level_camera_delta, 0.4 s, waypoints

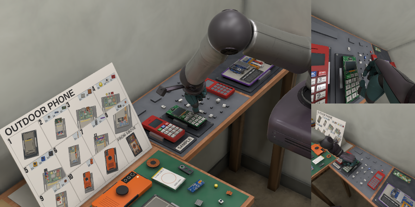R 108 1022 1395, 24 97 2, -14 1 99, 3, tips 17 33 106, 18 60 108, 6 43 73, -10 40 66, -22 39 59. Base. Camera 1071, -1 58 81, 100 2 0

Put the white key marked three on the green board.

R500505501489434523501t500500501i500501500m500500501r500500501l501500500 B500500500
